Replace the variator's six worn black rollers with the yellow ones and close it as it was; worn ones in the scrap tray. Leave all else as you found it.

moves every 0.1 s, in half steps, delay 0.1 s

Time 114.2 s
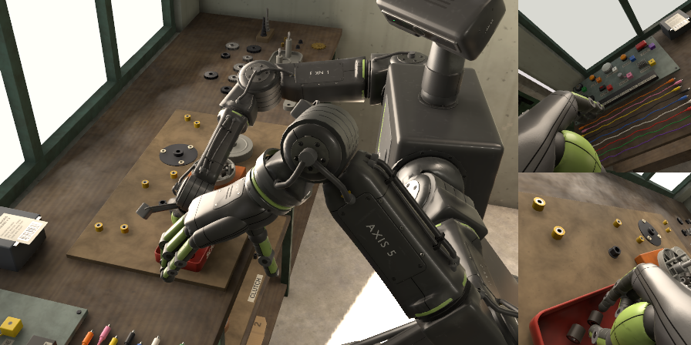C536 R454735507500600500466500594008t515530625i515564625m507542572r490541565l478539559e500657543 L486631381499600500599501486096t515512623i521394624m504394625r487393622l472396602e558633349

R502472504
R504448510500502500500
R508424520500506498500
R515408538500508496500
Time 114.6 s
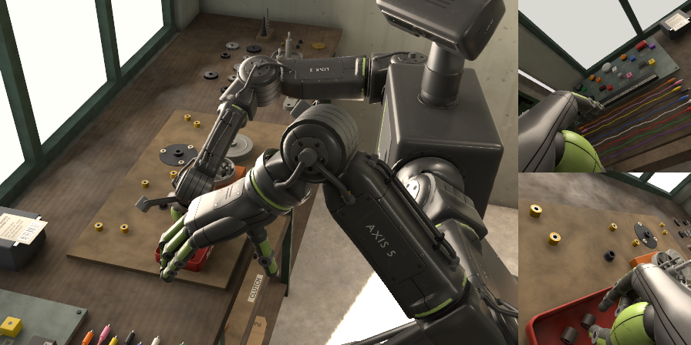C536 R455729507500600500466500594008t515530625i516564625m506543574r490541566l478539559e500654545 L486631381499600500599501486096t515512623i521394624m504394625r487393622l472396602e558633349

R523408558500510494500
R530420575500510494500e519436566
R536436589498512494500e527430569
R540454599498514492500e536434571
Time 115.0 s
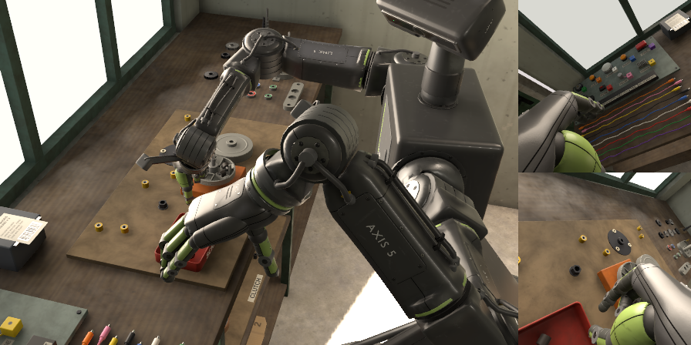C536 R459711519504600500472501596009t515530625i516564625m506543574r490541566l478539559e502642558 L486631381499600500599501486096t515512623i521394624m504394625r487393622l472396602e558633349

R542470605500514492500e542450573
R542486609500514492500e546474577
R542504609500514492500e548498579
R542522607500514492500e548510573
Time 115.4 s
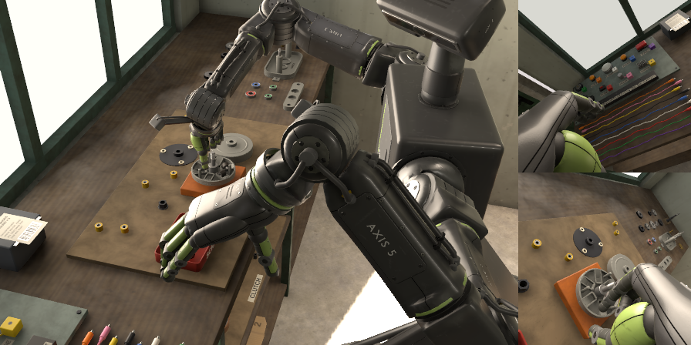C536 R468704541509600499483503598009t515530625i516564625m506543574r490541566l478539559e512631575 L486631381499600500599501486096t515512623i521394624m504394625r487393622l472396602e558633349

R538542593500512494500e541520559
R532556577500510494500e531526543
R523556556500510494500e519536530
R513544532e508534516
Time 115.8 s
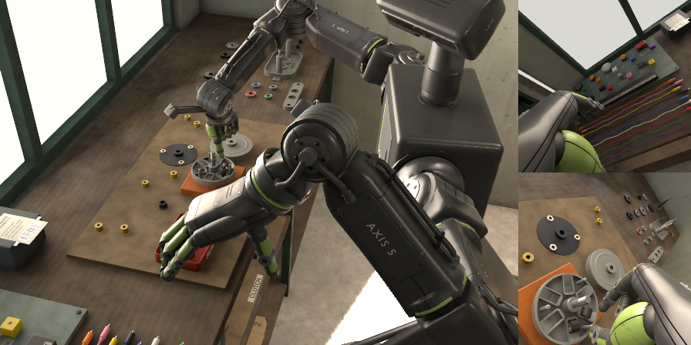C536 R476712561513599497492504600009t515530625i516564625m506543574r490541566l478539559e521635588 L486631381499600500599501486096t515512623i521394624m504394625r487393622l472396602e558633349

R506528514500504500500
R504510504
R502500502500500500500
hold
